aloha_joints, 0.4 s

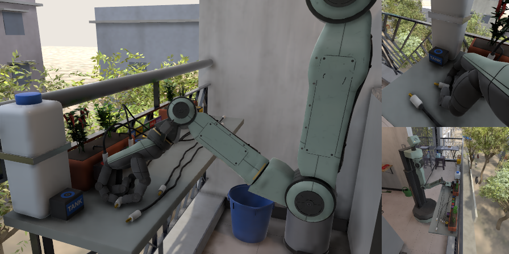R joints -21 -4 126 31 -87 5, 402 289 -2, -28 40 -88, 82 57 0, 0, tips 23 42 127, 25 68 129, 8 52 84, -13 48 75. Torso joints 536. Base. Camera -155 613 371, 68 -68 -28, -70 -71 0
[-0.369, -0.077, 2.204, 0.543, -1.525, 0.083, 0.00, 0.023, 0.042, 0.127, 0.025, 0.068, 0.129, 0.008, 0.052, 0.084, -0.013, 0.048, 0.075, 0.536, 0.000, 0.000, 0.000]

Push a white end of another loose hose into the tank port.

[-0.372, -0.072, 2.212, 0.537, -1.536, 0.084, 0.00, 0.023, 0.048, 0.125, 0.026, 0.062, 0.127, 0.008, 0.052, 0.078, -0.013, 0.049, 0.071, 0.536, 0.000, 0.000, 0.000]
